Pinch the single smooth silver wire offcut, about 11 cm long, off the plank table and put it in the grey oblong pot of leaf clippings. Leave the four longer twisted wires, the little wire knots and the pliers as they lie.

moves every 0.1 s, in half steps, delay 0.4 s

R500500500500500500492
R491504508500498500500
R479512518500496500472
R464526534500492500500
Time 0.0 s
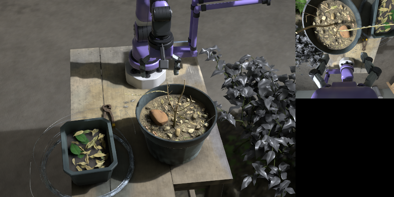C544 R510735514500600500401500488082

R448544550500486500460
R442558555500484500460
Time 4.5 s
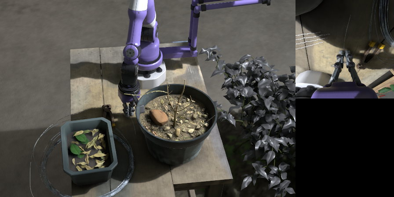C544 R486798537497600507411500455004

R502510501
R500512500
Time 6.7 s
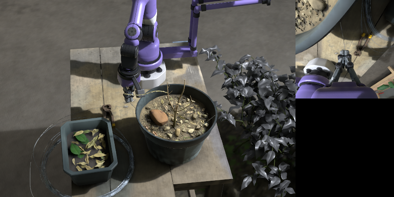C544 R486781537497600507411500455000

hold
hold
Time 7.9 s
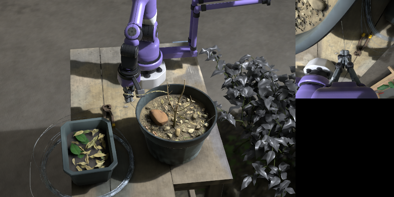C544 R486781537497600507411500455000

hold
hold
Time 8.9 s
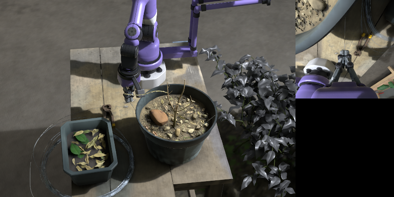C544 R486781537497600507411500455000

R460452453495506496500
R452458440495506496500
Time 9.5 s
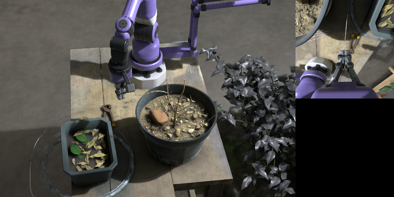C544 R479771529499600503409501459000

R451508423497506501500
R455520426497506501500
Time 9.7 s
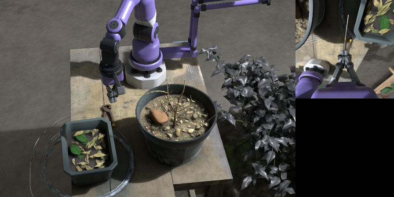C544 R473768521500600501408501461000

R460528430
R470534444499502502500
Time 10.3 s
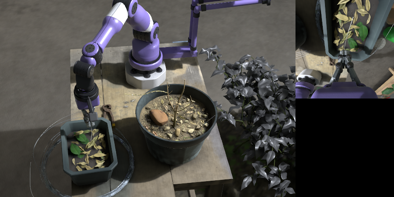C544 R458771498500600501406501467000

hold
R500500500
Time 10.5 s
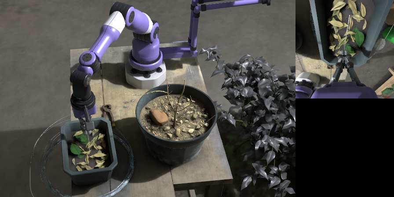C544 R456775494500600501406500467000

hold
hold
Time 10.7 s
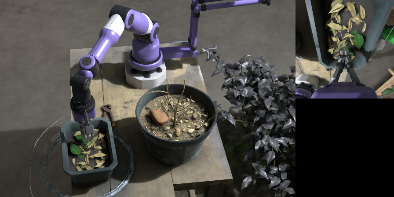C544 R456777493500600501406500467000

hold
hold
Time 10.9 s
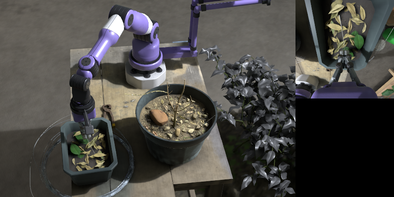C544 R456777493500600500406500467000

hold
hold
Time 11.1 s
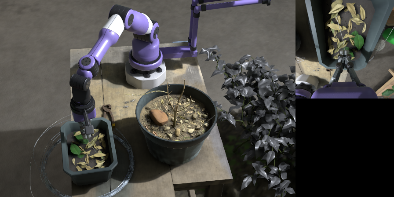C544 R456777493500600500406500467000

R500500500500500500523
hold
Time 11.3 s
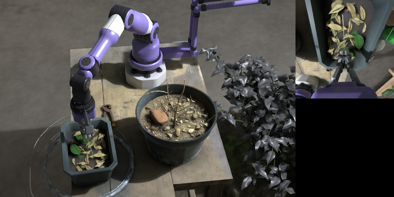C544 R456777493500600500406500467000

hold
hold
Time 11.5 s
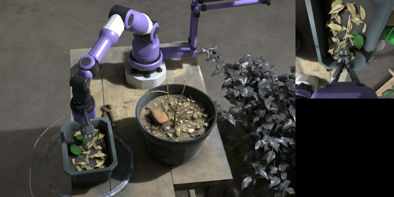C544 R456777493500600500406500467000

hold
hold
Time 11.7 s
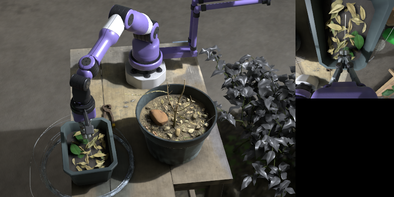C544 R456777493500600500406500467000

R500492500500500500507
R501476503
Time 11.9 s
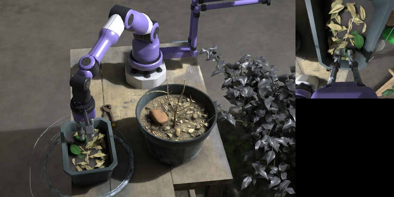C544 R456777493500600500406500467022

R502452507500500500540
R506428515500500500540
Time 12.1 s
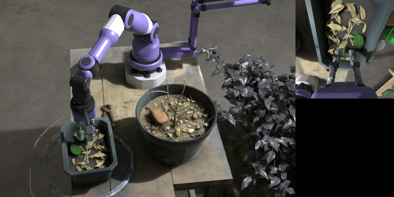C544 R456777493500600500406500467023

R512416523500500500540
R515422532500500500521
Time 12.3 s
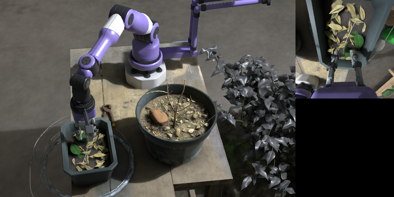C544 R456776493500600500406500467030

R516440535
R512462527
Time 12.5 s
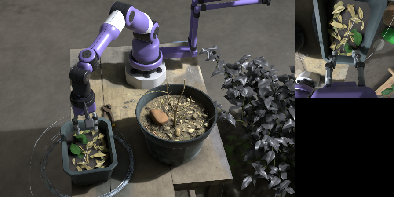C544 R456769494500600500406500467050

R508480515
hold
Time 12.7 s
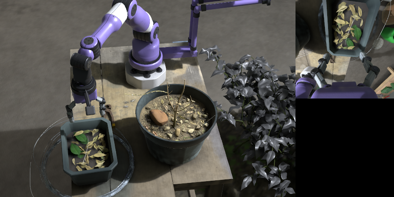C544 R458760497500600499406500467081

R501500503
hold
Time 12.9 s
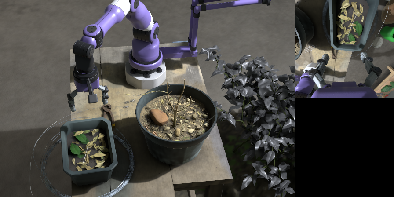C544 R460754501500600499406499467082

hold
hold
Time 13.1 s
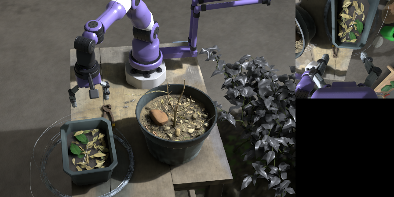C544 R460752502500600499406500467082

hold
hold
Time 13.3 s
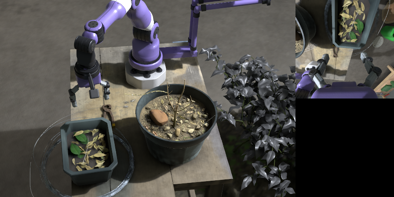C544 R460752502500600500406500467082

hold
hold
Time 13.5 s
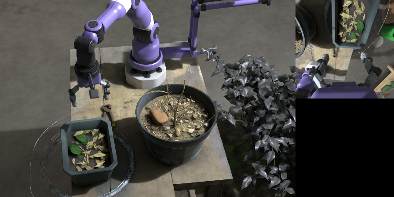C544 R460752502500600500406500467082

hold
hold
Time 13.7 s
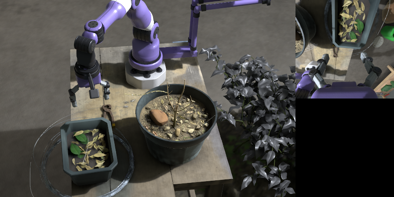C544 R460752502500600500406500467082

hold
hold
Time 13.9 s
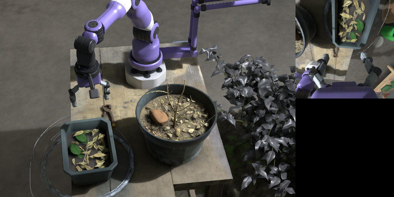C544 R460752502500600500406500467082

done
